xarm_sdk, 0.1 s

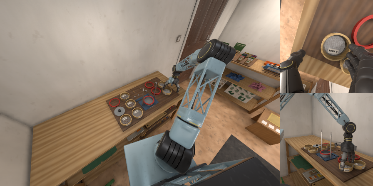R 662 -409 82, 0 0 -100, 74 68 -1, 136, tips 0 -81 176, 30 78 178, 0 78 178, -30 78 178. Head -17 48. Camera 16 180 883, 64 -20 -74, -29 -96 0
arm.set_servo_cartesian([662.1, -409.0, 81.8, -179.7, 0.0, 132.7])
arm.set_gripper_position(757)
arm.move_thumb(0.0, -80.8, 176.1)
arm.move_index(30.3, 78.1, 178.0)
arm.move_middle(0.0, 78.2, 177.8)
arm.move_ring(-30.3, 78.2, 178.0)
head.move(-17.0, 48.0)

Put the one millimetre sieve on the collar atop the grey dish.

arm.set_servo_cartesian([663.3, -406.8, 81.4, -179.7, 0.0, 123.8])
arm.move_thumb(0.0, -80.7, 176.2)
arm.move_index(30.3, 77.8, 177.9)
arm.move_middle(0.0, 78.5, 177.8)
arm.move_ring(-30.3, 77.9, 177.8)
